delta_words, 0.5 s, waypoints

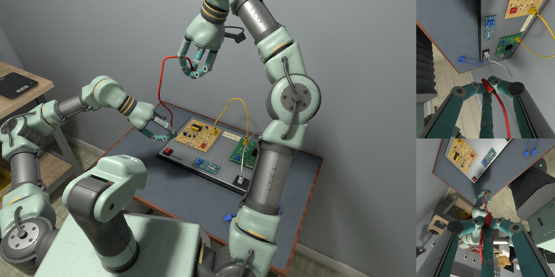R -38 379 636, -33 94 8, -25 0 -97, 7, tips 0 -10 147, 6 11 146, -6 10 146. L -119 630 650, 74 67 -6, 7 2 100, 6, tips 0 14 149, -3 -6 142, -12 -3 148. Base. Camera 1744, 1 71 71, 100 -1 0

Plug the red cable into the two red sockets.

R left 7 up 15 near 7 tipaway 1 ccw 7 tipleft 2 open 19t500536469i487475485m512471484 L right 4 up 8 near 8 tipaway 1 cw 4 tipright 3 open 16t500464476i496522490m519521484 B500500500
